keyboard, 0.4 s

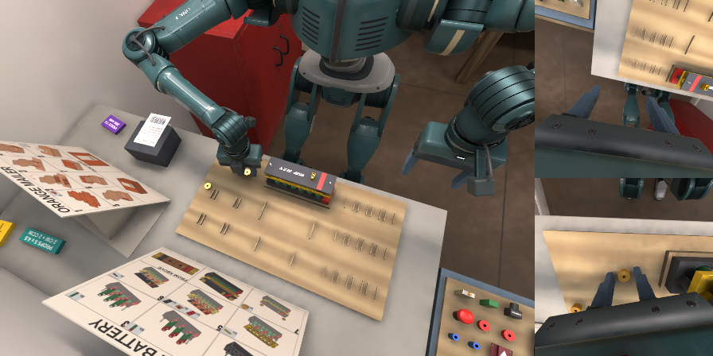R -138 675 353, 0 100 0, 99 0 -14, 34. L 264 488 227, 0 100 0, -92 0 39, 80. Base. Camera 701, -10 89 44, 99 11 0

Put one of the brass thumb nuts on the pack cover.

R> f1 x34
